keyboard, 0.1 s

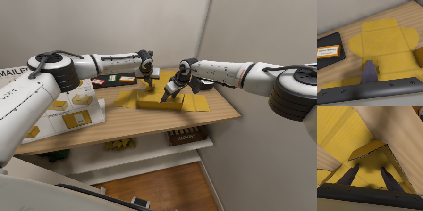R 57 427 481, -25 92 29, -76 0 -64, 84. L -53 405 611, 4 85 53, 100 0 -8, 0. Base. Head 13 45. Camera 1295, 0 71 71, 100 0 0

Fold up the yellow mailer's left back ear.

L> d1 f6
